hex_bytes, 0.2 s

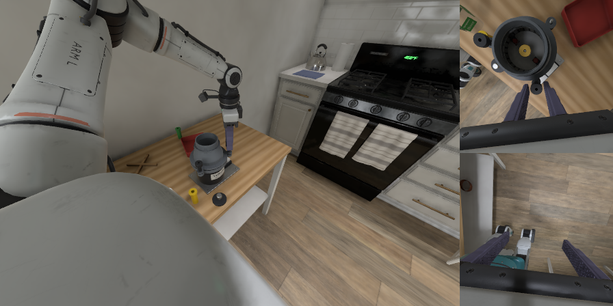R 315 209 -55, 0 100 0, 71 0 -71, 128. L -3 391 491, 0 100 0, -11 0 99, 35. Base. Head 45 42. Camera 564, 0 67 74, 100 0 0

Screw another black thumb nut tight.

8008008008008008000008028027FD8018017F7FFE800800800800800
